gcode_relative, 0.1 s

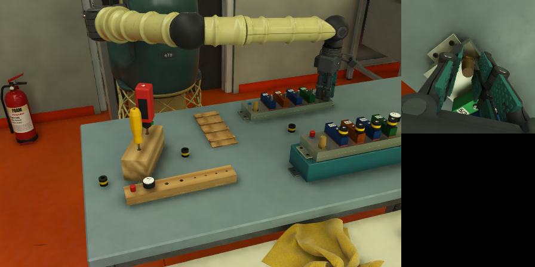R 591 474 56, 0 0 -100, 59 -81 0, 24. Base. Camera 1681 -320 677, -82 25 -52, 30 95 -2

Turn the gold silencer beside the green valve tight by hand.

G91 G1 X0.2 Y0.2 Z-0.3 A0.0 B0.0 C11.3 S24.4
